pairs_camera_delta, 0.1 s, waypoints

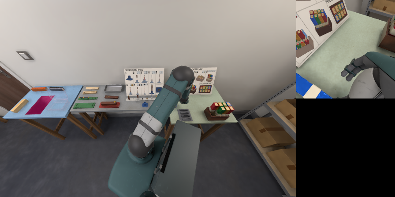R 314 35 984, -31 21 93, 95 14 28, 48, tips 15 15 124, 24 79 125, 7 79 125. Base. Head -64 50. Camera 855, 0 -64 -77

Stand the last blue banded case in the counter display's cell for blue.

position x=-4 y=+3 z=+1 rotation rx=+0.0 ry=-0.1 rz=-0.2 grip=-1 thumb thumb_x=+0 thumb_y=-1 thumb_z=+0 index index_x=+0 index_y=+0 index_z=+0 middle middle_x=+0 middle_y=+0 middle_z=+0 | head pan=+0.4 tilt=+0.0
